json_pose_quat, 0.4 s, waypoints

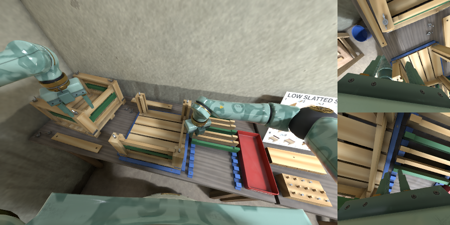R 416 -111 905, 0 0 -100, 34 -94 0, 23. L 409 382 1081, 0 0 -100, 66 -75 0, 66. Base. Camera 122 4 1433, 64 3 -77, 5 -100 0
{"right": {"position": [0.416, -0.111, 0.905], "rotation": [0.001, -0.985, -0.172, -0.001], "gripper": 0.023}, "left": {"position": [0.409, 0.382, 1.081], "rotation": [0.001, -0.936, -0.351, -0.001], "gripper": 0.066}, "base": [0.000, 0.000, 0.000]}

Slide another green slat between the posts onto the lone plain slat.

{"right": {"position": [0.403, -0.174, 0.894], "rotation": [0.001, -0.903, -0.429, -0.001]}, "left": {"position": [0.409, 0.382, 1.082]}}
